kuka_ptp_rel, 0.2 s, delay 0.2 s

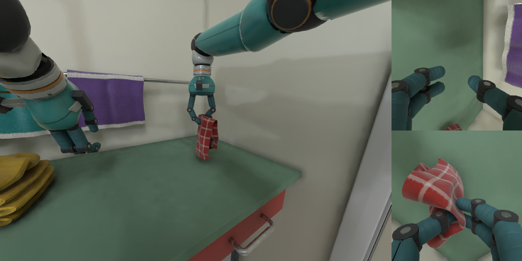R joints 99 17 -34 13 51 -96 -58, 655 -156 1009, 4 1 -100, 33 94 2, 0, tips 0 -6 143, 12 7 145, -12 7 145. L joints 79 56 -66 119 41 -83 -97, 547 142 1001, 71 1 -70, 70 3 71, 29, tips 0 23 145, 12 -23 147, -12 -23 147. Torso joints 482. Base. Head -14 14. Camera 199 -22 1088, 94 -24 -24, -24 -97 0

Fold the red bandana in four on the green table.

R: PTP_REL {A1 -1.86, A2 1.19, A3 -0.25, A4 4.96, A5 -0.02, A6 -1.44, A7 -11.49}
L: GRIP(29.8)
